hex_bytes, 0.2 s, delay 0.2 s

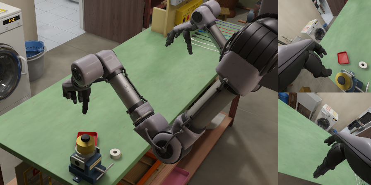R 221 699 1446, 0 100 0, -78 0 63, 96, tips 15 -12 123, 26 105 124, 5 106 125, -16 106 122, -40 102 103. L -150 721 1006, 0 100 -1, 44 0 -90, 52, tips 15 -14 124, 24 -81 126, 5 -80 125, -11 -40 66, -27 -38 60. Base. Camera 987, 4 55 84, 100 -6 0

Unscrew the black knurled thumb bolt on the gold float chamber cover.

80080080080080080000080080080080080080080080080080080080080080080079B8C688B7F78128E984F8017E97FE7FC8127FB80080E802800800800800800800800800800
